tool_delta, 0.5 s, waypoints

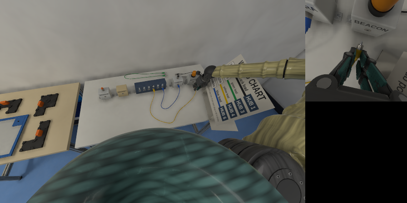R 374 741 628, -6 97 25, 98 1 18, 12. Base. Head -14 57. Camera 798, 0 84 55, 100 0 0

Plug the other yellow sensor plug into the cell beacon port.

R503510502500501496488 B500500500
